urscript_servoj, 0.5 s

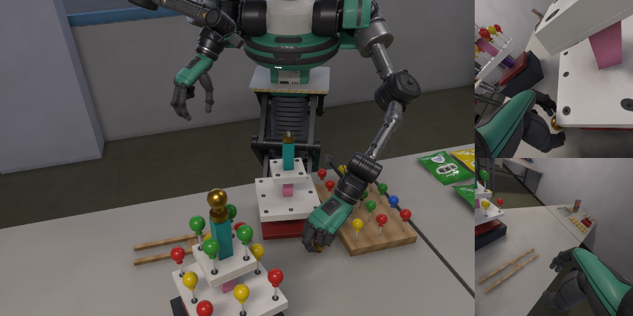R joints 132 44 -118 112 77 -88 111, 507 -189 323, 6 6 -100, 70 -71 0, 45, tips 15 17 125, 23 77 125, 7 77 125, -10 41 66, -22 39 59. L joints 58 26 -56 57 74 -51 -33, 629 137 35, 0 0 -100, -67 75 0, 39, tips 16 -19 124, 23 -73 126, 6 -73 125, -10 -40 66, -22 -39 59. Torso joints 291. Base. Camera 1322 111 754, -80 -20 -56, -21 98 -6
servoj([2.2967, 0.7625, -2.0579, 1.9574, 1.3477, -1.5278, 1.9395]) # right
rq_move(135) # right
set_thumb([0.015, 0.017, 0.125]) # right
set_index([0.023, 0.077, 0.125]) # right
set_middle([0.007, 0.077, 0.125]) # right
set_ring([-0.010, 0.041, 0.066]) # right
set_little([-0.022, 0.039, 0.059]) # right
servoj([1.0063, 0.4515, -0.9778, 0.9866, 1.2894, -0.8983, -0.5824]) # left
rq_move(150) # left
set_thumb([0.016, -0.019, 0.124]) # left
set_index([0.023, -0.073, 0.126]) # left
set_middle([0.006, -0.073, 0.125]) # left
set_ring([-0.010, -0.040, 0.066]) # left
set_little([-0.022, -0.039, 0.059]) # left
set_torso([0.291])
set_base([0.000, 0.000, 0.0000])

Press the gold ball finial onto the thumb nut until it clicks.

set_thumb([0.015, 0.017, 0.124]) # right
set_index([0.024, 0.076, 0.126]) # right
set_ring([-0.010, 0.041, 0.065]) # right
set_little([-0.021, 0.039, 0.059]) # right
servoj([1.0054, 0.4492, -0.9771, 0.9819, 1.2900, -0.8961, -0.5868]) # left
rq_move(199) # left
set_thumb([0.015, -0.027, 0.124]) # left
set_index([0.023, -0.061, 0.126]) # left
set_middle([0.006, -0.063, 0.125]) # left
set_little([-0.021, -0.039, 0.059]) # left
set_base([0.000, 0.000, 0.0002])
